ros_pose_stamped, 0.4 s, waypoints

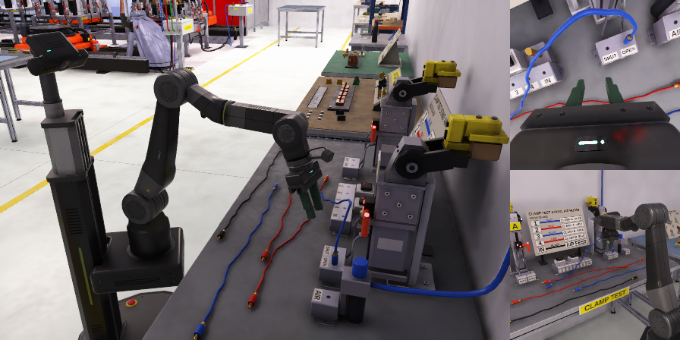R 545 -350 978, 28 -23 -93, -63 -77 0, 40. Base. Camera 249 -1300 1548, 13 90 -42, 99 -14 -1
pose: {position: {x: 0.5448, y: -0.3502, z: 0.9783}, orientation: {x: 0.926, y: -0.330, z: 0.173, w: 0.061}}
gripper: {position: 0.0396}
base: {forward: 0.0000, left: 0.0000, turn_left: 0.000}

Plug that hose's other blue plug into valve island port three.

pose: {position: {x: 0.5839, y: -0.2216, z: 0.9788}, orientation: {x: 0.886, y: -0.464, z: 0.013, w: 0.004}}
base: {forward: 0.0000, left: -0.0002, turn_left: 0.000}
